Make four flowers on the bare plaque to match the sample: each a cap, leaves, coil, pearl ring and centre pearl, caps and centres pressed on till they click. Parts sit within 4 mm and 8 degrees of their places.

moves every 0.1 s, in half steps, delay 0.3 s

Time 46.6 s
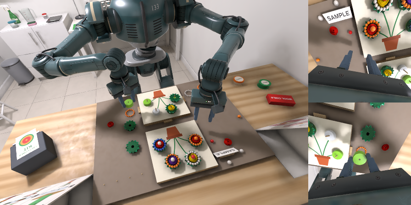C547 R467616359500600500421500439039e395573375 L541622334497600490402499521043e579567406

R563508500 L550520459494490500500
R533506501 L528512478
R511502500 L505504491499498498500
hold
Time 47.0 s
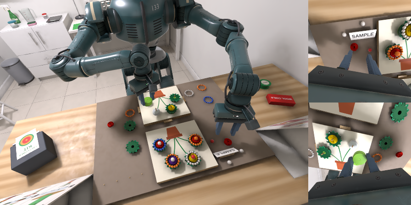C547 R488615359500600500421500438039e415573369 L558627320497599486401499510043e573569402

hold
R505516491 L500514500
R509532485 L500528500
R507544491 L498534501
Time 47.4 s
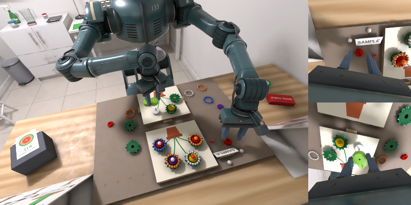C547 R492616359500600500421500439039e419573368 L562628317498599485400499508043e570570401

R503548497 L500530500
R500546500 L500524500
R500542500 L500518500
R500528500 L498510501
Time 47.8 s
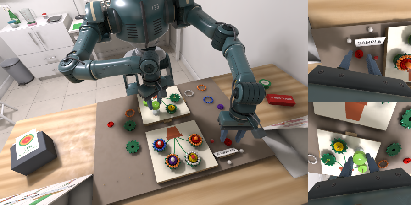C547 R494622357500600500421500439039e420576369 L562633317498599485400499508043e569572401

R500514500 L500504500
R500506500 L500502500
hold
hold
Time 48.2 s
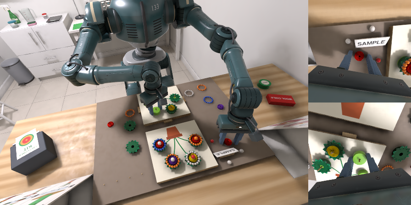C547 R494631357500600500421500439039e420580370 L562637317498599485400499508043e568574401

R500500500500500500510 L500500500500500500482
R500500500500500500509
hold
hold
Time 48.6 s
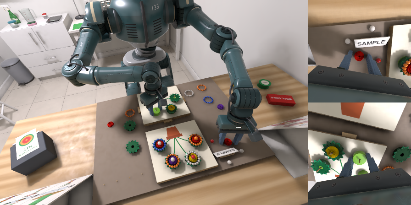C547 R494631357500600500421500439039e420580370 L562637317498599484400499508043e568574401

R500498500 L500496500
R500488500 L500482500500500500492
R500476500498500501474 L500466500
R500480500 L500458500
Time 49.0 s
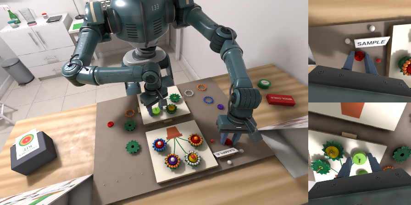C547 R494631357500600500421500439048e420580370 L562637317498599485400499508030e568574401

L500462500
R500500500 L500478500
L500492500
hold
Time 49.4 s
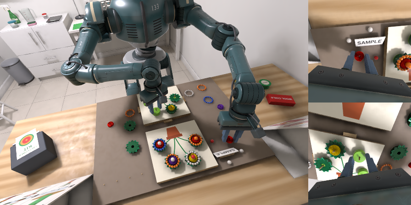C547 R494628357500600499421499439030e420578369 L562631317498599484400500508030e569571401

hold
R498512501 L490482513500504500500
R498522501502500499500 L479464528500506500500
R501528502 L464460550500510500500
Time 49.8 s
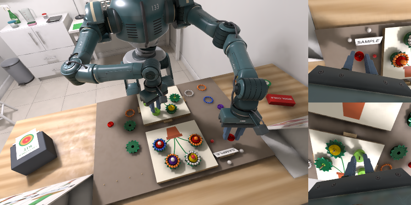C547 R494628357500600499421499438022e420578369 L562628317498599485400499508030e570570401

R500536500 L450468567500512500500
R498538501 L444476573501512502500
R498534501 L442482574503512501500
R498512501 L441486577503514501500
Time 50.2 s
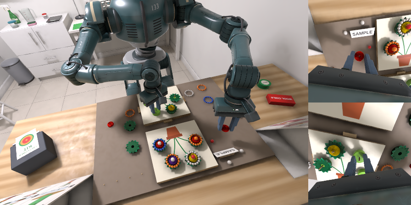C547 R494629357501600499421500439022e420579370 L555621325498599484401500514030e578567405

R498484501 L441490577503514501500
R497444497 L439490577503512501500
R494414490499500498540 L438490580503512501500
R478430464499500498540 L438494580500512500500
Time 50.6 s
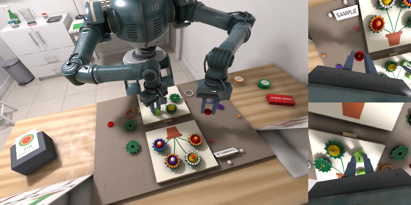C547 R494629357500600500421500438022e420579369 L543617342496599484403500524030e588566413

R462462436500500500540 L440500579500514500500
R453492420501502502533 L440506579503514501500e500496500
R450514417 L441508577503512501500
R451528419 L449510565500510500500
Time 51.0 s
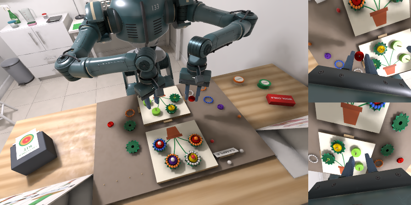C547 R490615351501600500421501439037e418572368 L530615360495599484405500532030e592566416

R452536421 L462512549500508500500
R454542422 L479510528
R455542423 L493504509503502501500
R462536436
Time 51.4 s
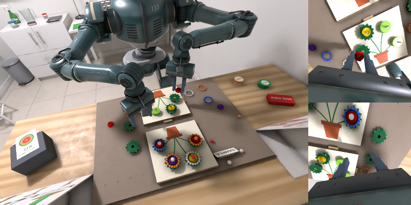C547 R479618334500600500421501439066e414571369 L518617375494599485409500540030e591566415

R473528451497502499500
R485516474
hold
hold
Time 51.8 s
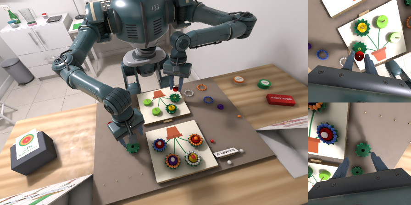C547 R470626318500600500421501439066e415573369 L517618378493599486409499542030e591567415

hold
hold
hold
R500514500500502500500 L496510491
R502528499500504500500 L493522483
